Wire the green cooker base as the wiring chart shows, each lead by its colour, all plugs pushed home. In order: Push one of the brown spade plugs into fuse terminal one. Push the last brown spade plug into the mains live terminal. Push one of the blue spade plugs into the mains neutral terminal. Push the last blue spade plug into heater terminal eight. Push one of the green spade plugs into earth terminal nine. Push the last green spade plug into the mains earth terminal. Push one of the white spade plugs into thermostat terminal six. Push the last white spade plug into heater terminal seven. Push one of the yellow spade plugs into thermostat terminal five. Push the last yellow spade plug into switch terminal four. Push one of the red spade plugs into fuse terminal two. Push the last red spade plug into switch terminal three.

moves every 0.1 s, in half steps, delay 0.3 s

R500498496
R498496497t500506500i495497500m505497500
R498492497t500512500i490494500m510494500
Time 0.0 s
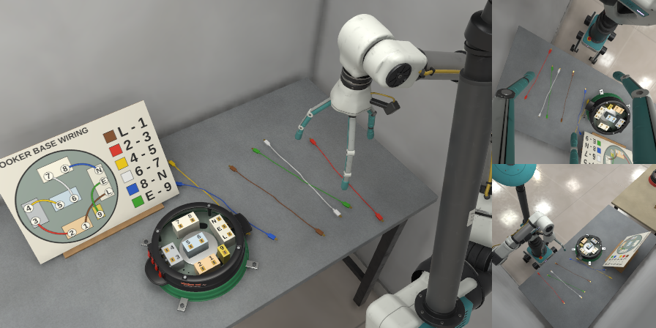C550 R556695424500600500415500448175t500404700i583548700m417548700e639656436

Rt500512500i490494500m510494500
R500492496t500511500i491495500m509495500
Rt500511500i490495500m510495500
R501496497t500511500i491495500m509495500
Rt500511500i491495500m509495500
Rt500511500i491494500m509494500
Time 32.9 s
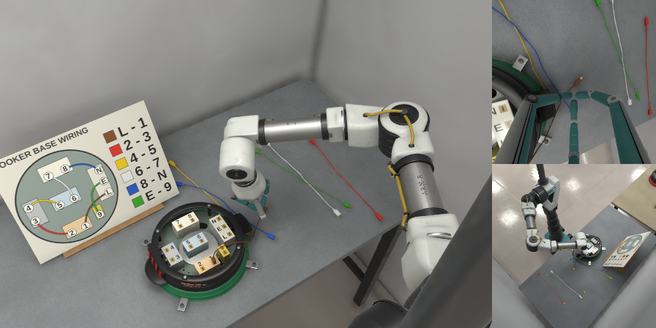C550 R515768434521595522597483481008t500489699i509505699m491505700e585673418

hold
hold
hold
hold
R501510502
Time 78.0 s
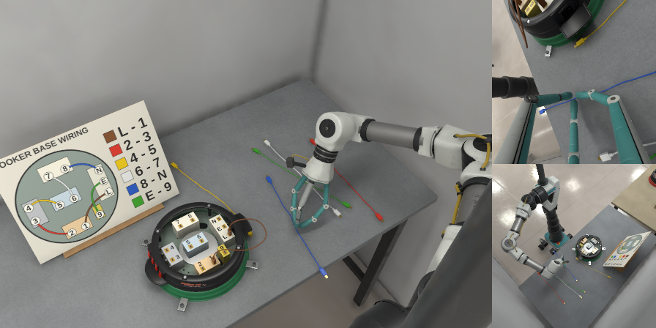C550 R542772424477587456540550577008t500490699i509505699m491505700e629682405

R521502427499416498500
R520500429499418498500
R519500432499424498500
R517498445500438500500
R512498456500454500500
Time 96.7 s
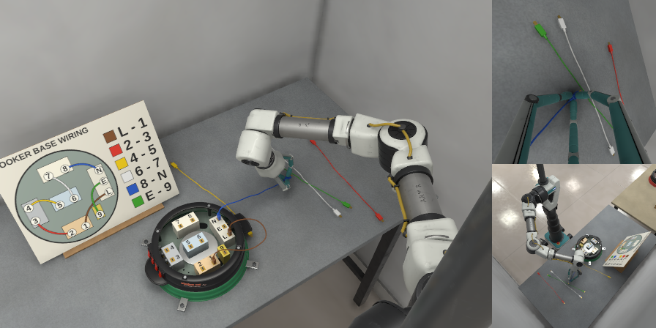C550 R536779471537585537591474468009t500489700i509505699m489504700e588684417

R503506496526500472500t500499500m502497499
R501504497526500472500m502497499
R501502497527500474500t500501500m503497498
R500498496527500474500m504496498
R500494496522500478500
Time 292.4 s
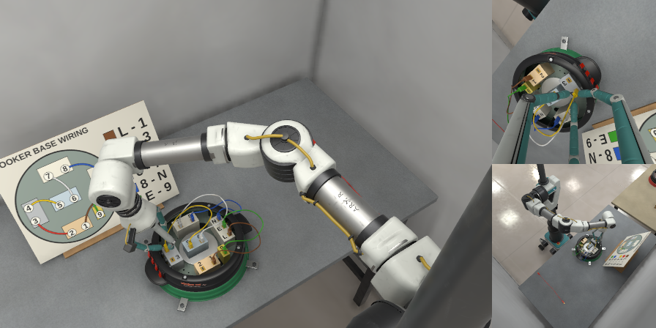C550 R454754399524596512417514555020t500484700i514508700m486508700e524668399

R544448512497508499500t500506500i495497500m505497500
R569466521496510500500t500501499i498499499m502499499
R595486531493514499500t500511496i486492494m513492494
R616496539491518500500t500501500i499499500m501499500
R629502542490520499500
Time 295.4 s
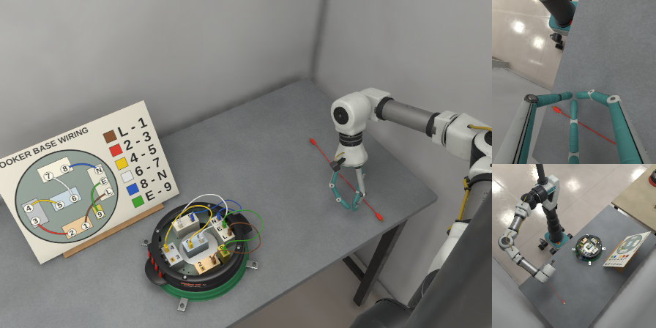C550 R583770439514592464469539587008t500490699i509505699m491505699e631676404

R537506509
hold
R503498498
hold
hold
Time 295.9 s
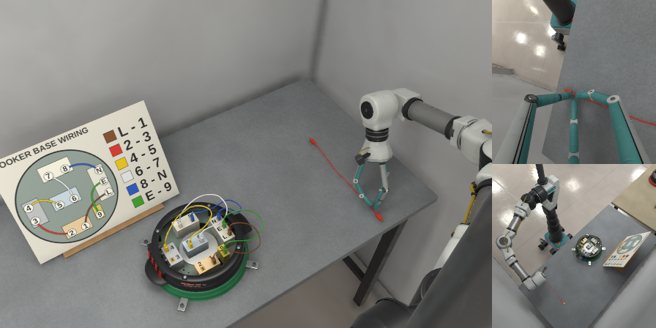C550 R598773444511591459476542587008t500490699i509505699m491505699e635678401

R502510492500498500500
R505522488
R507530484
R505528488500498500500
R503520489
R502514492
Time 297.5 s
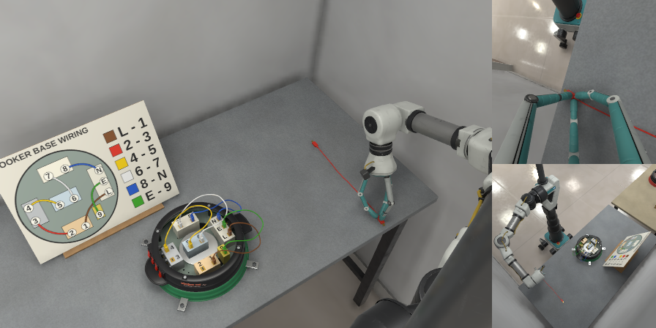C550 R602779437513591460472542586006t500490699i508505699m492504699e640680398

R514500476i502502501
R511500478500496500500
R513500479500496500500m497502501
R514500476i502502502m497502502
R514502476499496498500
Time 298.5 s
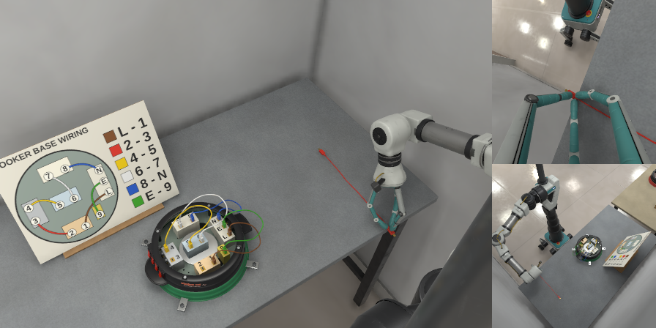C550 R608779429515591461466541585007t500490699i509505700m492505700e647679392

R512520473536500514500m502499499
R510522474538500515500i501504500
R510524476539500517500
R507524480539500517500
R506524483539500517500i501505501e547492421
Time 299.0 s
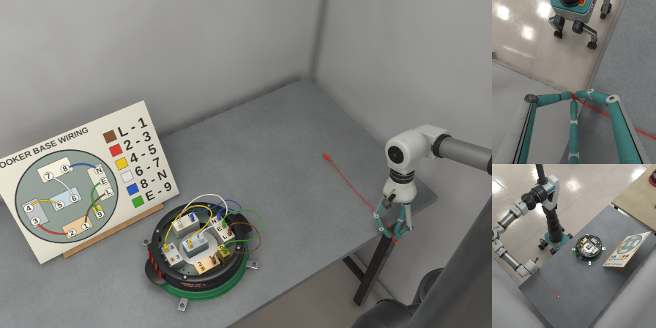C550 R611784424509597478464524590009t500490699i510504700m490506700e657677381

R504524486538500515500e541496426
R501518493526500510500i501504501
R495502503
hold
Ri500503500
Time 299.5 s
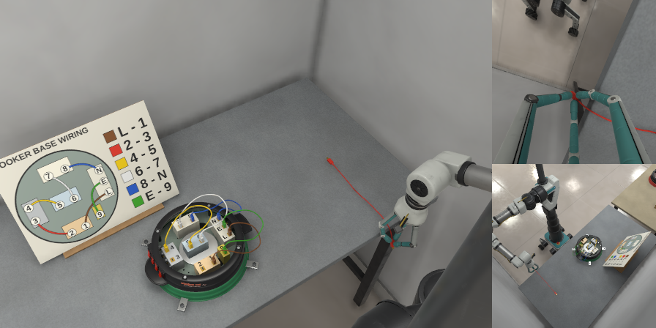C550 R612789423498600506463494593009t500490699i510506700m490506700e668675363

hold
Rt500502499i497501499m502499499
Rt500506498i493497497m507496497
hold
Ri494498498
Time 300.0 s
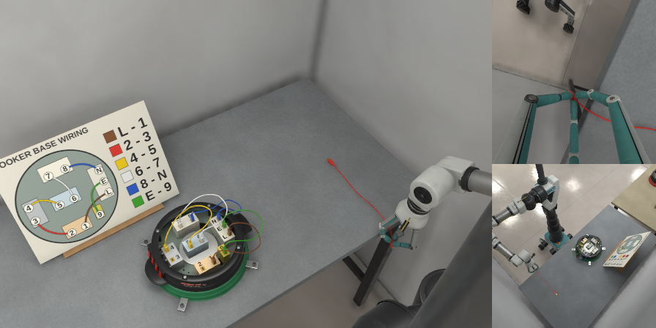C550 R611789423496599510462489592008t500490699i508504699m491505700e670675360

Rm506497498
hold
hold
R501488497
R500476496
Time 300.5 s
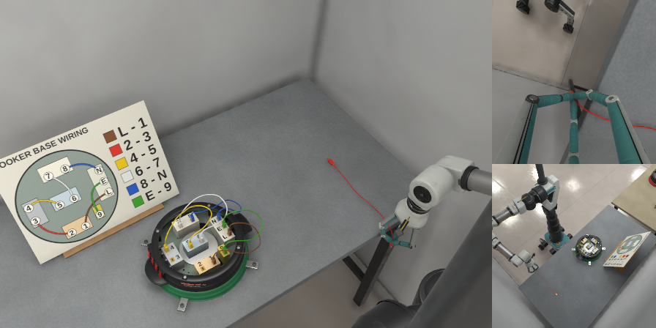C550 R611789424496599510463489592002t500493698i506501698m492504699e670675360

R502454495
R501436493t500502500i495499499m505498499
R500424491500502500500t500501500i496500499m504498499
R494418490500504500500e514500467
R473420488502510499500t500502500i495499499m505497499
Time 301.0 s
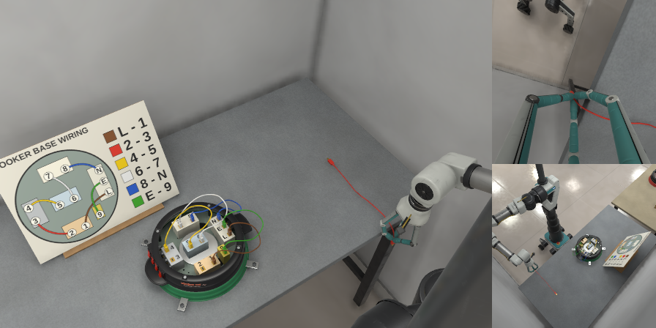C550 R611785424496599510463489592002t500493698i506502698m492504699e670675359

R447422486503518498500
R415430483506528499500t500502499
R391436481506538499500t500503499i494498498m506497498
R376440480508542498500i495499498
R368440477508544498500t500502500i496499499m505498498
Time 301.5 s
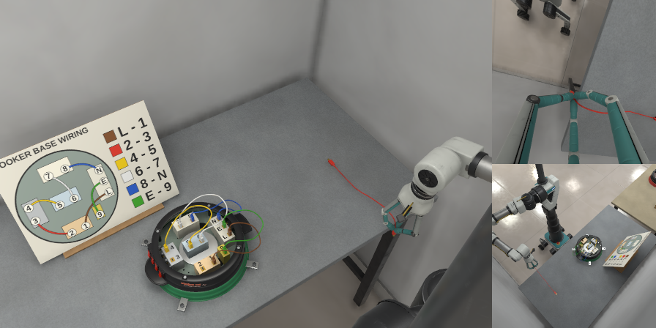C550 R606769422497599511469488594002t500493699i506502699m492504700e672674355

R366442478508546498500t500501500i497500499m504498499
R366440478509546500500
R368442477509546500500m503499499
R368442477509546500500t500501500i497500500e389486622
R368442477509546500500t500501500e371478618
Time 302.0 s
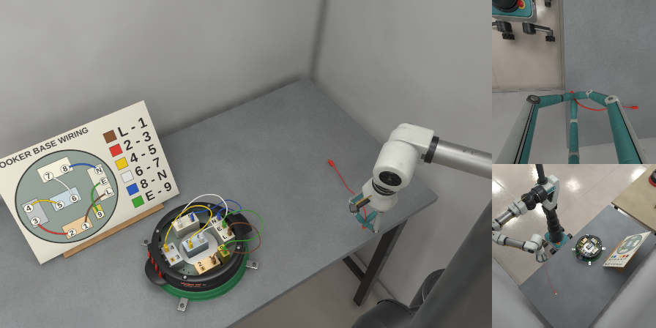C550 R581757419503598517498483599002t500494699i506502699m492504700e663674373

R368440477509546500500t500500499
R373442477509544500500t500501500
R378444479507542501500
R376444480507542501500t500501500
R373446477509544500500
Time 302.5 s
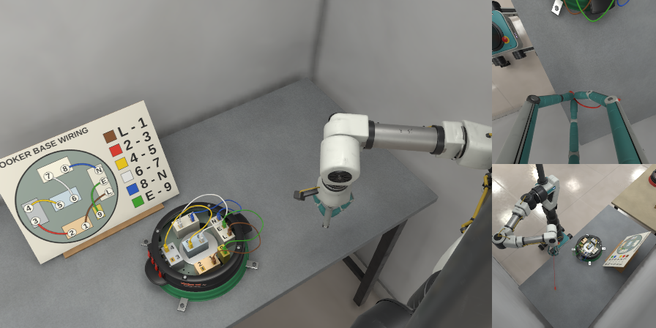C550 R554745415510597521530477593003t500493699i507503700m492505700e638671399

R369454470509542500500e337458548
R368466461508540498500e336444530
R371480450506534499500e338432513
R373492441507532501500e343448503
R374500435507530501500e346472495
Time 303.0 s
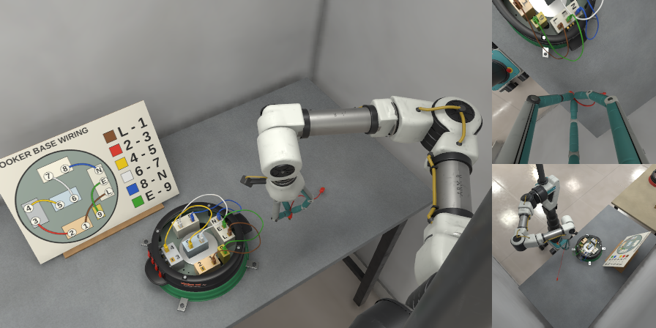C550 R529735411517596523556472578003t500493699i507503700m492505700e605666414

R373504433507528501500e346474483
R375506432505526502500e348470470
R375508432505526502500e356480464
R384512436505524502500e368498461
R397518443504522500500e384510461
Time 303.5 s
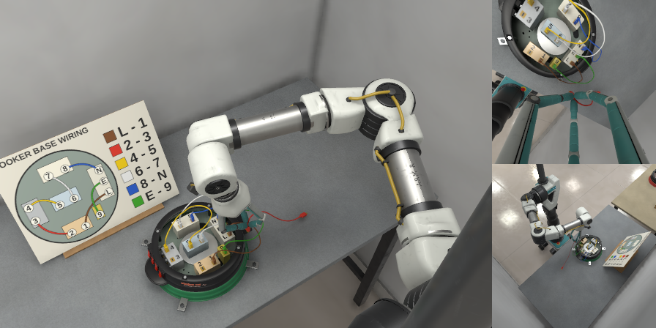C550 R502734399523595522571468562003t500493699i507503700m492505700e571656415

R423534456503516501500e418522472
R448546469501510502500
R470558480
R482558487
R488550491
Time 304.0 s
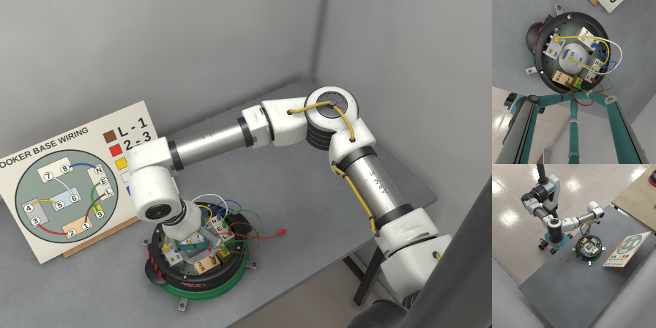C550 R481738388527594521580466549003t500493699i507503700m492505700e543654407

R492536493
R496520493
hold
hold
hold
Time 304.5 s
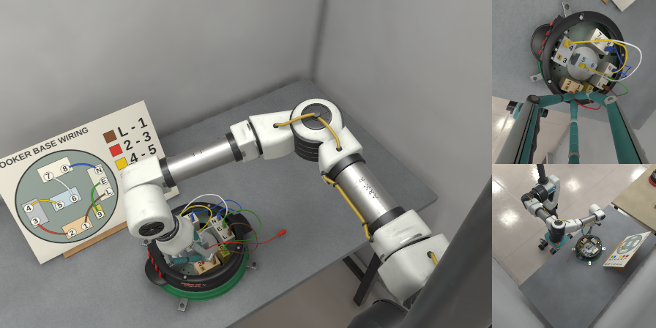C550 R477749386527594521581466548003t500493699i507503700m492505700e538661406

hold
hold
hold
hold
R499506494506490499500
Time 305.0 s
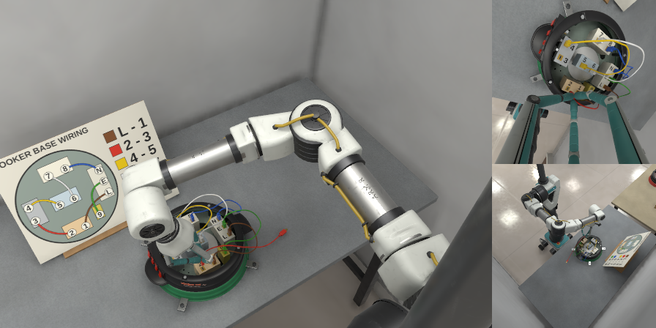C550 R477750386527594521581466548003t500493699i507503700m492505700e537661406

R500514491511480496500
R500520491511480496500
R499518494
R500512496
hold
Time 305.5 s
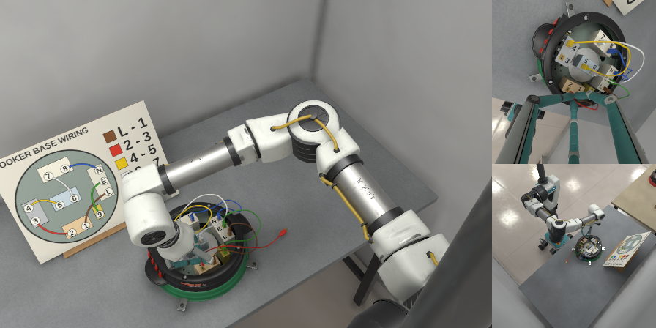C550 R477751386526593526577464552003t500493699i507503700m492505700e536661405

hold
hold
R499502498
R502504499
R502506499
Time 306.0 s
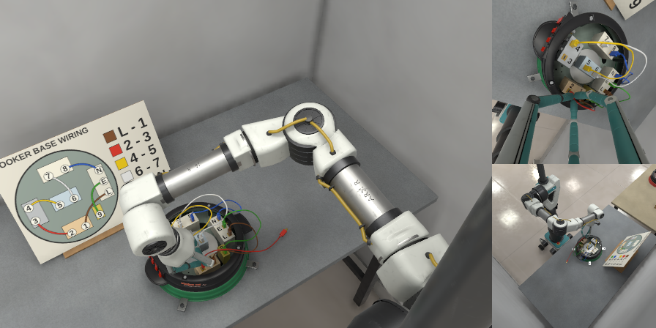C550 R477753386526592529575462554003t500493699i507503700m492505700e534662405

R501504497
R500504496
R498504497498500501500
R497504499493502504500
R498502501485504506500
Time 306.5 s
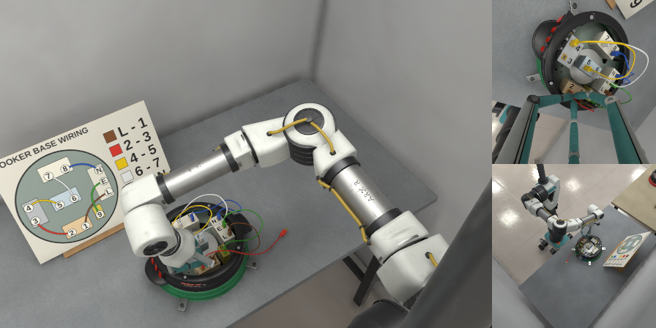C550 R478754386526592529575462554003t500494699i507503700m492505700e535662405

R499502503481506506500
R497502504479506507500
R498504501485506506500
hold
hold
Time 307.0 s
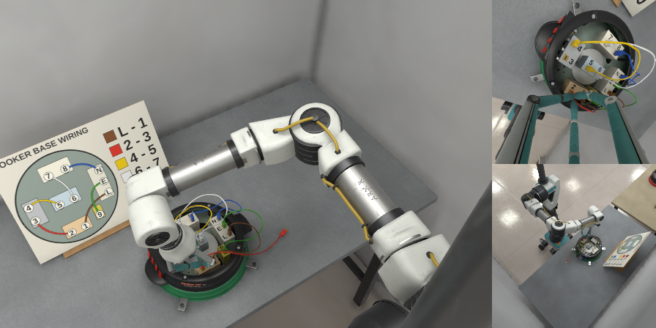C550 R477754386524594522577468555003t500494699i506503700m492505700e538664407

hold
hold
R501506497
R501508497
R501510497
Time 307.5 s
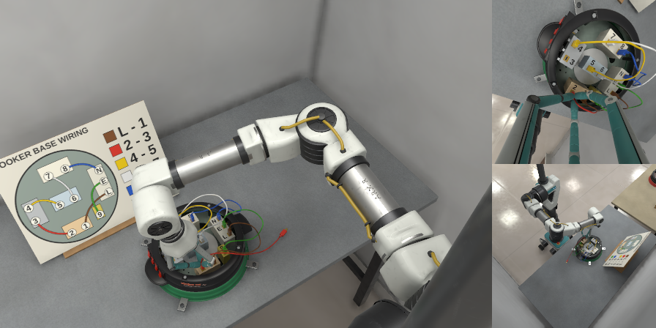C550 R477755386522596516579473555003t500494699i506504700m492506700e541665408

R501512497
R499514498
R499516498
R499518498
R500520500
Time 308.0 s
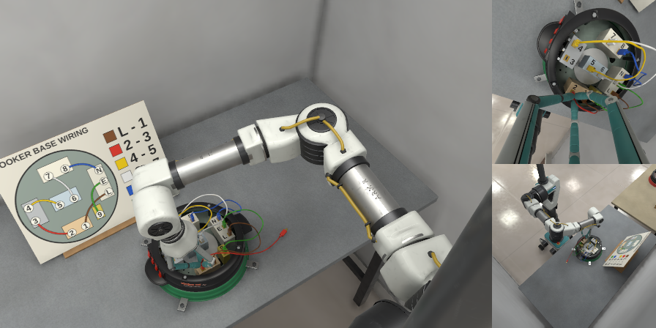C550 R477755385522596516579473554003t500494699i506504700m492506699e541665408

R500520500
hold
R501512497
hold
hold
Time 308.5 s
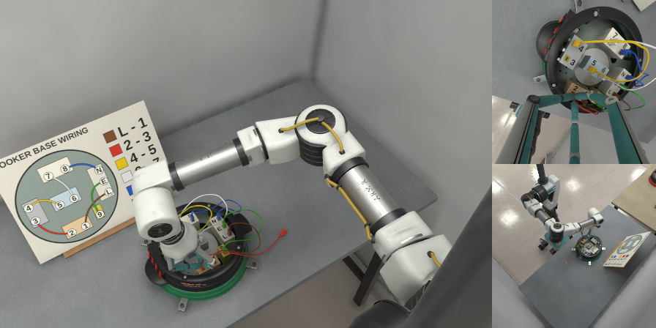C550 R477756386522596516579473554003t500494699i506504700m492507699e540666408

R501508497
R501506497
R501504497
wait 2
R498502497
R498498497
Rt500498501i500500499m500498500
Rt500493501i504502500m497500500
Rt500491501i507504500m495502500
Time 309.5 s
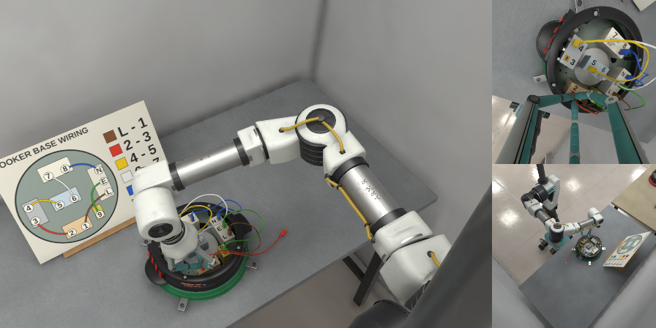C550 R477756386522596516579473554003t500494699i506504700m492506699e541666408

Rt500493500m494502500
R501498497
Rm499500500
hold
R499496498
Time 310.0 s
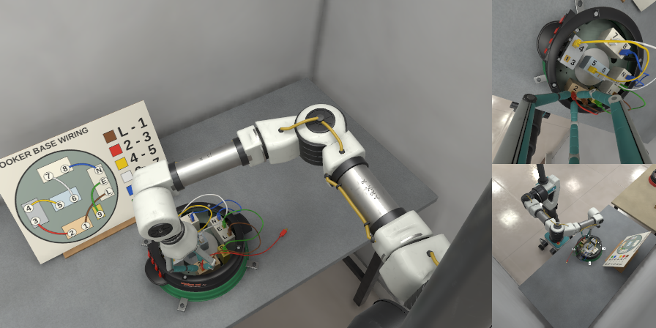C550 R477756385522596515579473555016t500485700i512507700m488508700e541666408

R499488498
R499476498
R501456497
R501438497t500503500i497498500m503498500
R511430503502502499500t500505499i494496498m506497498
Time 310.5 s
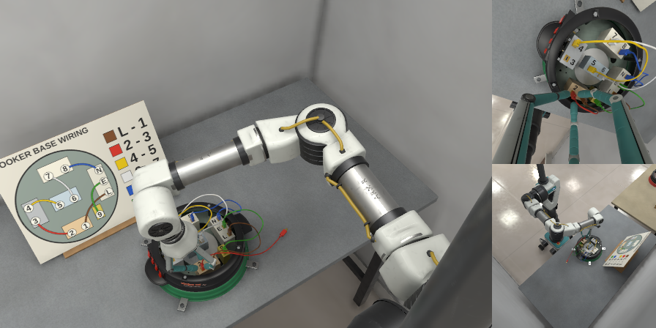C550 R477755386522596515579473555018t500484700i513508700m486508700e541666408

R524432510505506502500t500518493i477487490m522487490
R551448526510512506500t500502499i498499499m501499499
R578466541516520507500t500511496i486492494m514492494
R602484555519524510500t500496503i504503503m496503503
R612494561522528511500t500501500i497498499m503499500
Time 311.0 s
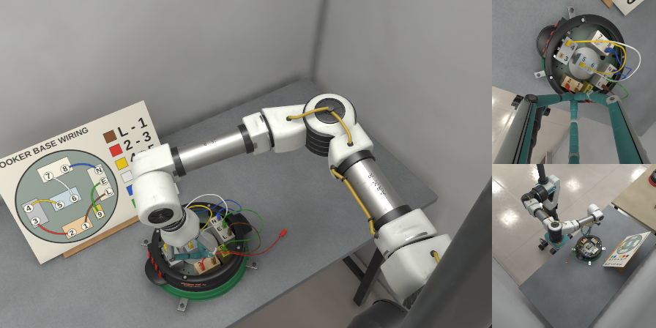C550 R479743387521596517581473553000t500494697i504502697m495502696e544660409

R612502561520526512500t500499500i499500500m501500500e623484523
R609506560519526510500t500498501i503502501m497502501
R609512560519524510500
R610518562519524510500
R604532559518522508500m499501501
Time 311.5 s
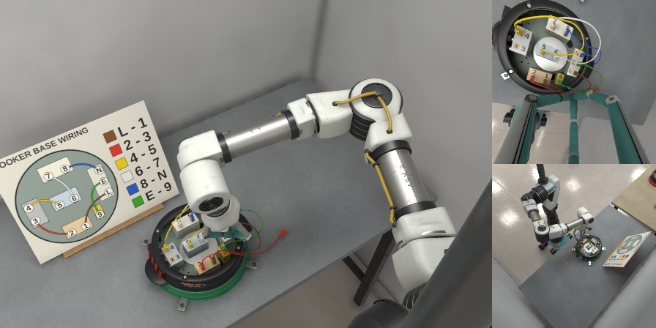C550 R500741399517595526590474534001t500492698i505503698m494503698e565655414

R594552553516520507500
R574578546515518506500
R555600538512514505500e546548504
R533612525509510504500
R516612516
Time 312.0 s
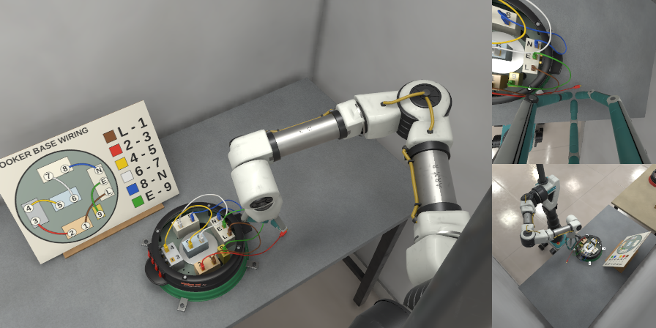C550 R522748413516592535596477516008t500490700i508505699m491505700e589657416

R503594505503504501500
R498570501
R496540497
hold
hold
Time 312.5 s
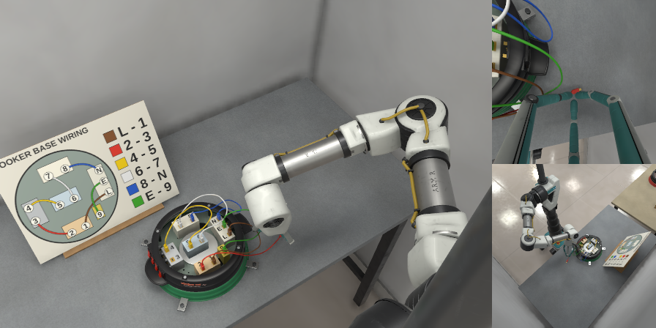C550 R527769418516591539597479509007t500490700i508505699m491505700e593667417

hold
hold
R502510503
R506524506
R507530508
R506528506
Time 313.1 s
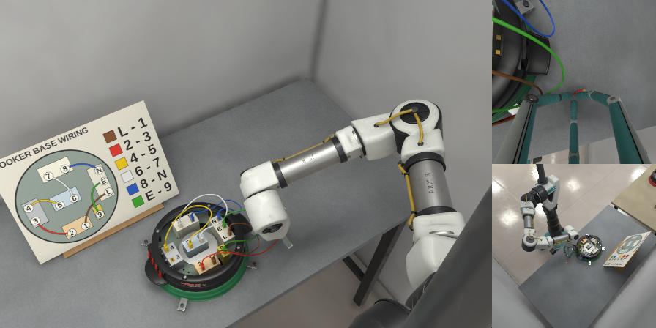C550 R527773418516591539597479509007t500490700i508505699m491505700e591670417

R504520503
R503514501
R504506507
R506502515502504499500
R509502520502516499500e507498501
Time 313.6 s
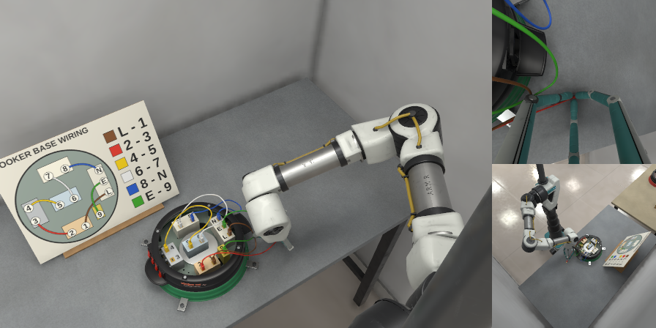C550 R528779420516591539597479509007t500490700i508505699m491505700e592673417

R509502520500530500500e496502500
R508500518500542500500
R507500517500546500500t500498501
R509500516500548500500
R509500516502548499500t500497501
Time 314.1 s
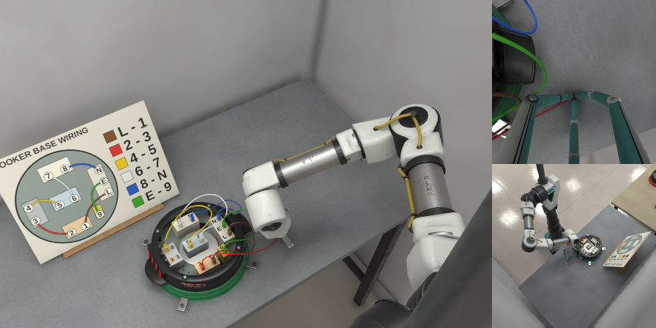C550 R530779422520591537598479499006t500491699i508505699m492505699e592673417

R511502515502548499500m499500501
R511502512502546499500
R514502513500542500500
R519502510500534500500
R523502496m498500500
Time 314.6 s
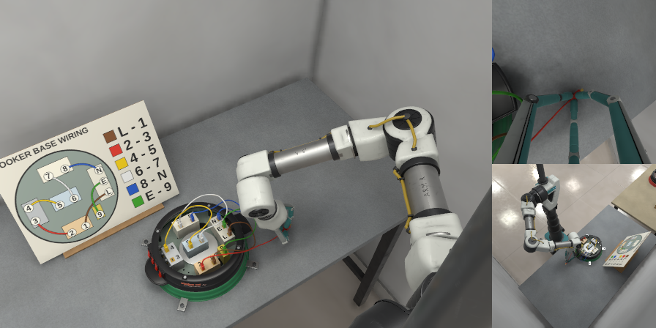C550 R532779425531591529592479467007t500490699i508505699m492505699e589675417

R522502483501506497500t500498501
R518502479508498489500m498501500
R509504483513498479500
R504504491517500472500m500501500
R499504494518500471500m501500500
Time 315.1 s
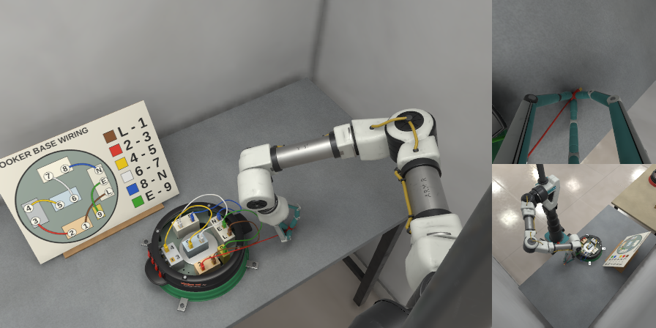C550 R536779425536591523585479452008t500489700i509505699m491505699e591677417

R501502497513500479500t500500501
hold
Rm501499500
Rt500499500m502499500
hold
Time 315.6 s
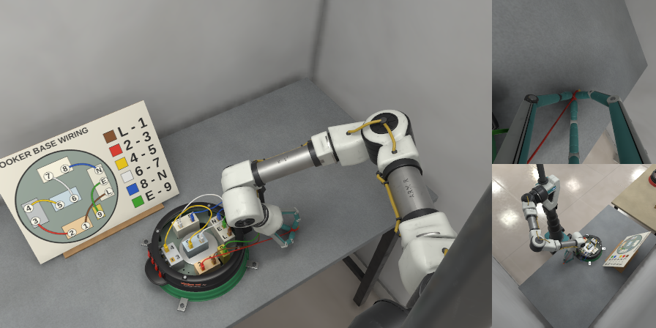C550 R537779425549581532581471450008t500489700i509505699m490506700e579678417

R501500497
R501498497503500496500
R501498497505500493500m501499499
R501496497508500489500
R499494498508500489500t500501499
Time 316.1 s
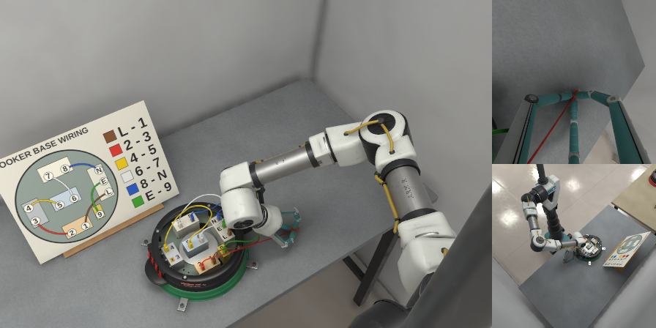C550 R537779425550580533581470449008t500489700i509505699m491505700e578678417

R502486499510500485500
R503476501513500479500m501500500
R503468501518500471500t500501500e433488491
R502464499521500468500e417478487
R501462497523500467500e407474481
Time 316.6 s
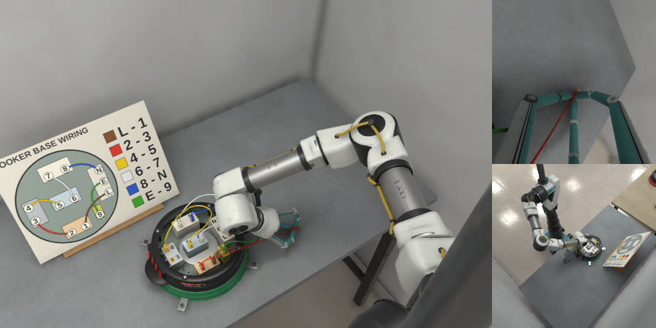C550 R538777425556574537578466448008t500489699i509505699m491505699e573679417

R501462497523500467500t500501500e404472476
R502462499523500467500e413480475
R500462500522500469500t500501500
R502462499519500473500m500499500
R501460497517500477500e450492480
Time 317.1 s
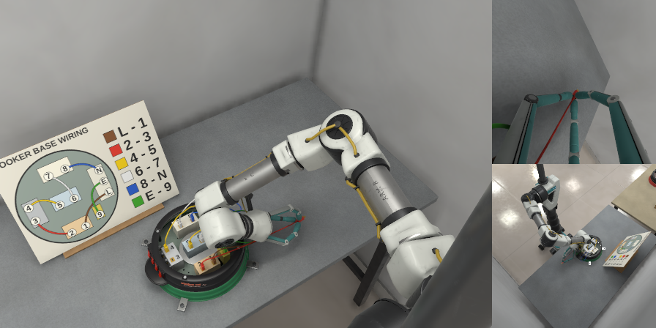C550 R540769426571554546570458442007t500490700i509505699m492505699e556675414

R501466497511500482500e458486482
hold
hold
hold
Rm500501500
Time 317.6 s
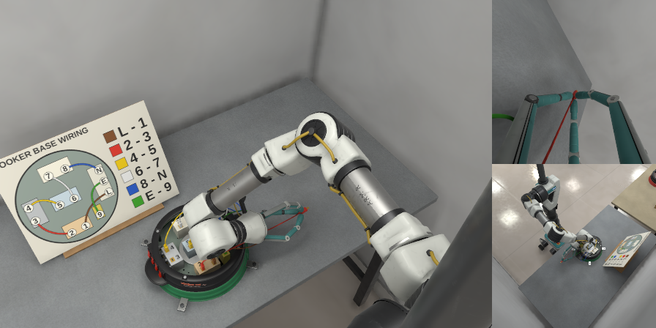C550 R540761427578535552562453437007t500490700i509505699m491505699e544672410

hold
hold
hold
Rt500502500i499499500m502499500
R498498497t500504498i495497498m505497498
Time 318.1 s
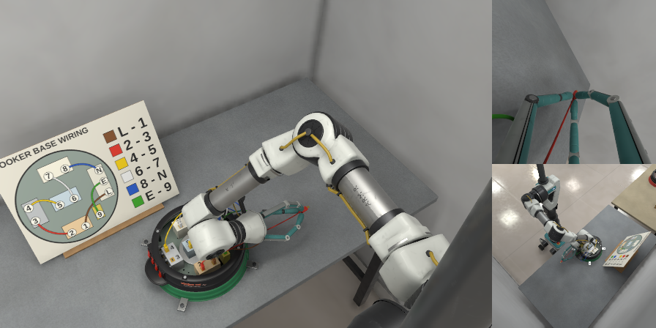C550 R540760427579534552562453437007t500490700i509505699m491505699e542672409

Rt500504498
Rt500504499m505497498
Ri496498499
hold
hold
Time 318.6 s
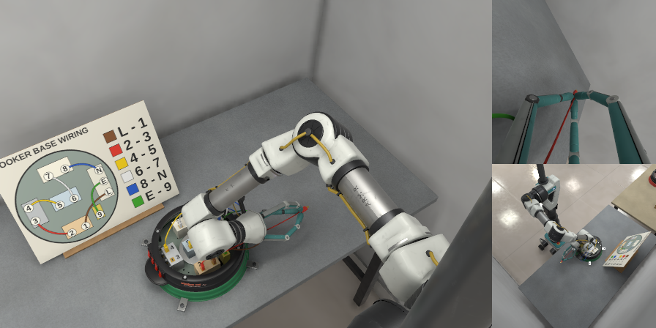C550 R540760427579534552562453437003t500492698i507504698m493505699e542672409

hold
R495488496496494505500
R489478492490488510500
R479460487479474523500
R470448483470464533500
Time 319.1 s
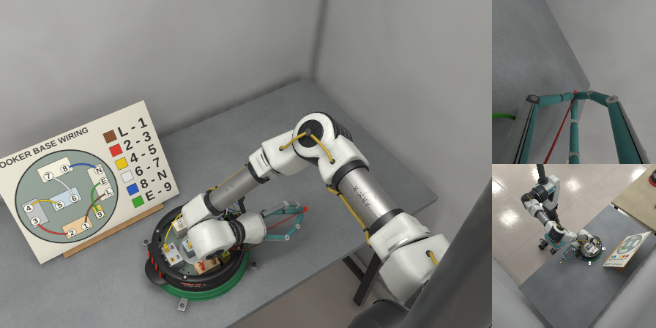C550 R540760426579534552562453437002t500493699i506504699m493505699e542672409

R460436481461454538500i496498498m505496498
R455434481457450538500t500504498i495497498m506496498
R448436481454444533500t500505498
R443440479455440525500i495497498
R434444477454434516500
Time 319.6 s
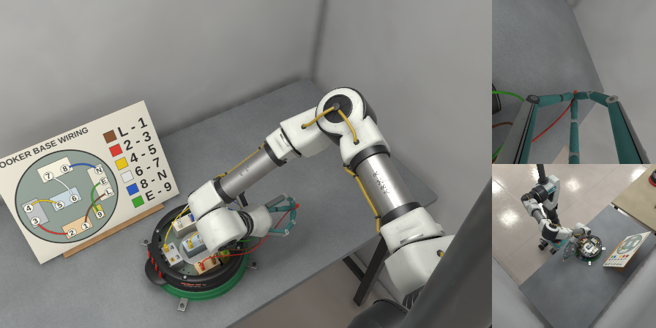C550 R533753425557557558582457462002t500493699i506503698m493504699e552658412

R428448478455430509500
R424452478456428507500
R425454480457428506500
R425456480457428506500
R424460483457428506500
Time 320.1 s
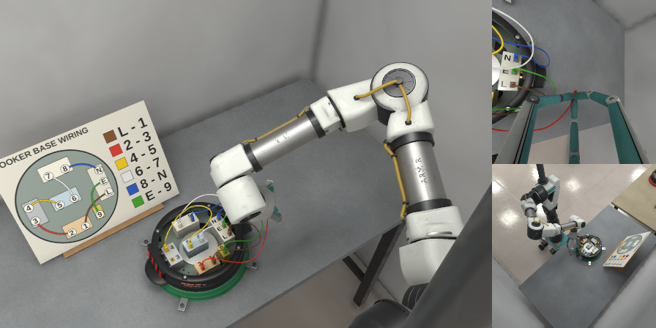C550 R518744421522583552593466516002t500493699i506503698m493505699e574644413

R423466481458428503500e537516505
R421472478461428499500
R417478471467426493500
R415482463471424489500
R415486458477426483500
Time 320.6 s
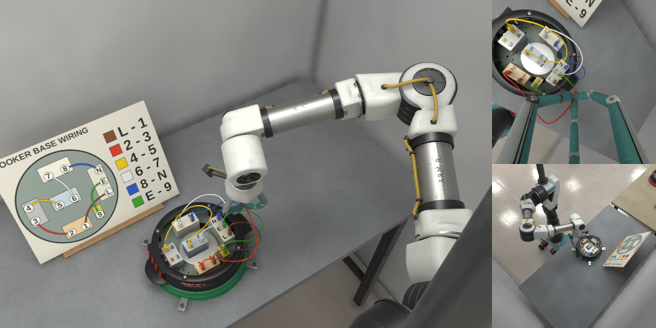C550 R501737416498596529572481567002t500493699i506503698m493505699e586644413

R418488456480428481500
R417488455484428479500
R416490453483426478500
R413496450483424478500
R412506449483422478500e371524469
